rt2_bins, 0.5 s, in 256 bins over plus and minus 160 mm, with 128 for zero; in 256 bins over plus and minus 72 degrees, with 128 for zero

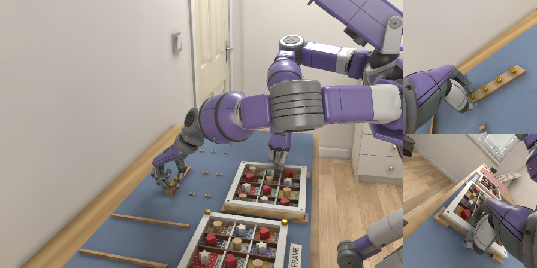R 358 68 27, 7 5 -100, -1 100 5, 4, tips 18 33 107, 18 59 108, 7 45 62, -10 43 56. L 649 240 36, 0 -1 -100, -100 0 0, 20, tips 15 -29 124, 23 -64 125, 6 -65 125, -10 -40 67. Base. Camera 289 1052 531, 29 -89 -37, -96 -29 -5

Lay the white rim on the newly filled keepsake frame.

0 128 128 128 127 128 128 239 127 116 134 125 142 138 128 128 128 128 128 128 128 128 128 128 128 129 229 128 123 128 128 133 128 128 133 128 128 128 128 128 128 128
